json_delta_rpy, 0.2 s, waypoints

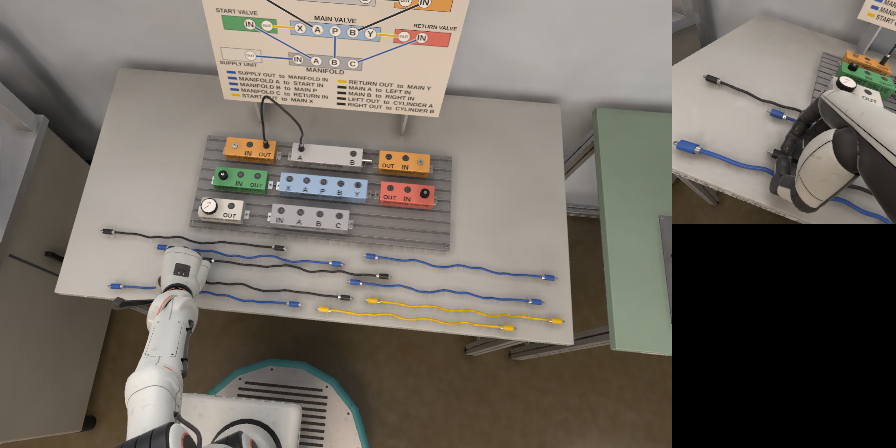R 456 258 -2, -4 35 -93, 100 -2 -5, 0, tips 25 53 154, 26 80 156, 9 64 89, -14 59 80, -31 59 73. Base. Camera 220 -192 1230, 32 3 -95, 10 -100 0

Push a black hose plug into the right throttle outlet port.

{"arm": {"position": {"x": 0.6, "y": 0.0, "z": 7.1}, "rotation": {"roll": -0.7, "pitch": -0.3, "yaw": 0.0}, "thumb": {"thumb_x": 1.5, "thumb_y": 14.5, "thumb_z": -7.0}, "index": {"index_x": 2.7, "index_y": -13.0, "index_z": -7.0}, "middle": {"middle_x": 0.0, "middle_y": 0.9, "middle_z": -2.4}, "ring": {"ring_x": 0.0, "ring_y": 1.9, "ring_z": -2.4}, "little": {"little_x": 0.3, "little_y": 0.5, "little_z": -1.0}}, "base": {"forward": 0.1, "left": 0.1, "turn_left": 0.0}}
